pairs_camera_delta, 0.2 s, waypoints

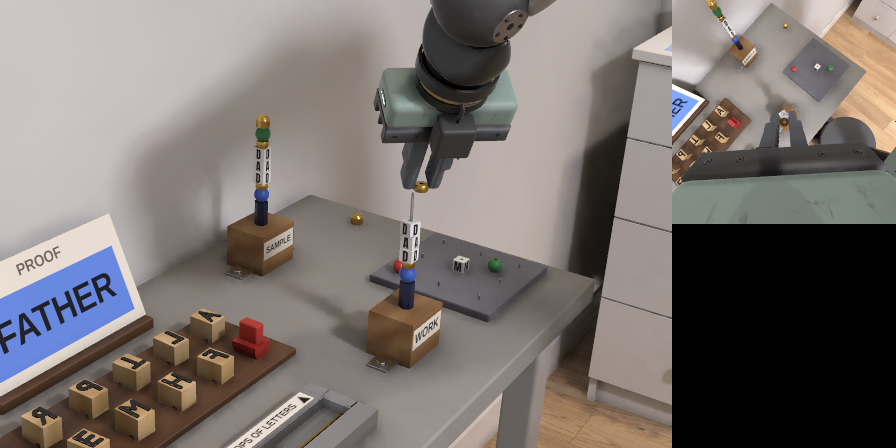R 79 -47 1037, -14 57 81, 98 -4 20, 13. Camera 572, 5 -91 -41

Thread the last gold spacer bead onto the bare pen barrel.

position x=-4 y=-2 z=+9 grip=-3
